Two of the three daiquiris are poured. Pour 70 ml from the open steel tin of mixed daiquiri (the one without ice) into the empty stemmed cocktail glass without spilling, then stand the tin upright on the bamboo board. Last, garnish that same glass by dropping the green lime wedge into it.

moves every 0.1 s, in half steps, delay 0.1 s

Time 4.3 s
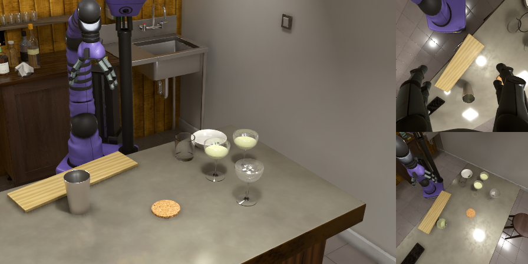C526 R414663670500600500599500483126t518426647i518574647m482574647r482426647e388644736

hold
R496506491499502498500t500503501i500496502m500496502r500504502
R490516478501506497500t500507502i500490503m500490503r500510503
R478530459500518488500t500501500i500499500m500499500r500501500
R468544440499534477500t500505501i500491502m500491502r500509502
R458558425501548468500t500499499i500503498m500503498r500497498
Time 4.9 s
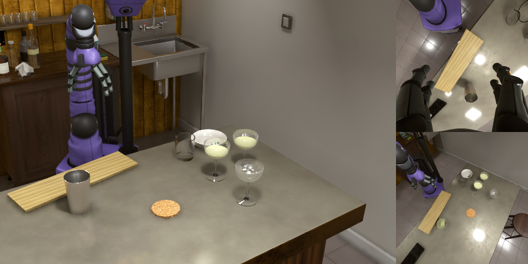C526 R411668663507600499596493473122t518430648i518568648m482568648r482432648e388644735

R451568410504556462500t500503501i500496501m500496501r500504501
R446574404507556460500t500510502i500486502m500486502r500514502
R445574405509554458500t500503499i500500498m500500498r500500498
R446576406513554458500t500501498i500503497m500503497r500497497
R447578405519552459500t500498499i500504499m500504499r500496499
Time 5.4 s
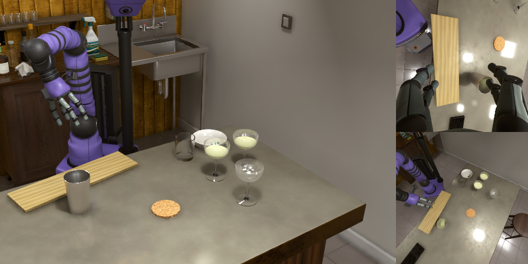C526 R398687638541591494562467429108t518437648i518561649m482561649r482439649e387645724

R449580407523550459500t500509501i500487502m500487502r500513502
R452582409526550456500t500502499i500499499m500499499r500501499
R458580415531548453500t500501499i500501498m500501498r500499498
R466578422535546451500t500501499i500502499m500502499r500498499
R477572436534540454500t500509500i500490501m500490501r500510501
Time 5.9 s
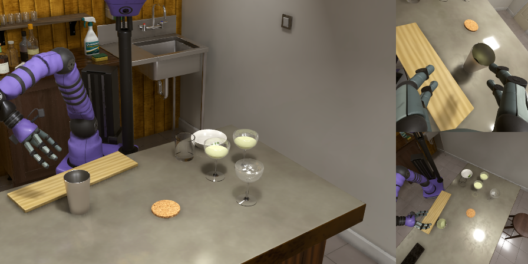C526 R386711611574566488503479402104t518440647i518560647m482560647r482440647e378656691

R489560450533532459500t500499499i500501499m500501499r500499499
R501548466525522469500
R511542476513510484500t500494500
R512526490504504495500t500498500
R508510497i500501500m500501500r500499500
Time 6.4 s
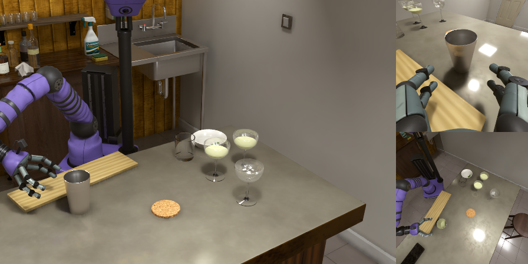C526 R386723601585550485483501401106t518439647i518561646m482561646r482439646e373666678

hold
hold
R503500501i500499500m500499500r500501500
R512502500
R522506497t500503500i500497500m500497500r500503500
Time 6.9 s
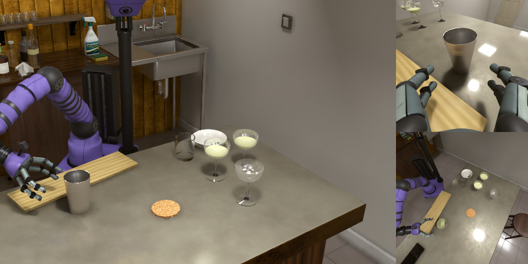C526 R387724602585550485483500402105t518439646i518561646m482561646r482439646e374665679

R536514496t500505500i500494500m500494500r500506500
R546520494t500507500i500492500m500492500r500508500e527498497
R557522492t500509500
R563522490i500494500m500494500r500506500
R558520490t500498501i500495501m500495501r500505501
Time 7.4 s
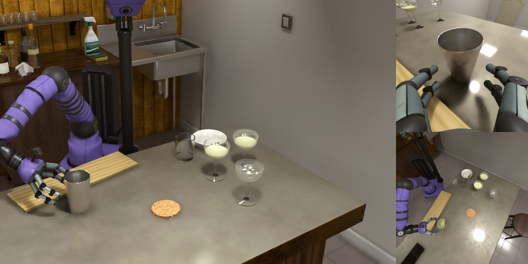C526 R401729599585550485483500401086t518450646i518552646m482552646r482448646e380665678

R552516492t500502500i500487500m500487500r500513500
R542510494t500500499i500499500m500499500r500501500
R528506496t500500499i500500499m500500499r500500499
R513502498t500501500i500505500m500505500r500495500
hold
